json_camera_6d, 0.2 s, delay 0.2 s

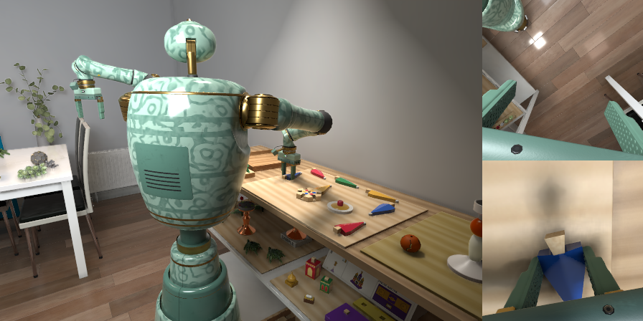R 236 76 1467, 1 96 28, -61 -22 76, 49. L -669 -200 1307, 0 96 28, -94 -9 32, 110. Base. Camera 1372, 0 -96 -28
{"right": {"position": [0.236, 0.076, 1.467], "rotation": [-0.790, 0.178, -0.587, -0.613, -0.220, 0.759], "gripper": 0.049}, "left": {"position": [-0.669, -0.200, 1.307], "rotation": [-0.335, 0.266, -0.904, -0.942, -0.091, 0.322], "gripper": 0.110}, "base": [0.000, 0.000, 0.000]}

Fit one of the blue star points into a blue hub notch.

{"right": {"position": [0.236, 0.056, 1.460], "rotation": [-0.790, 0.179, -0.587, -0.613, -0.222, 0.758], "gripper": 0.038}, "left": {"position": [-0.669, -0.200, 1.307], "rotation": [-0.335, 0.267, -0.904, -0.942, -0.091, 0.322], "gripper": 0.110}, "base": [0.000, 0.000, 0.001]}
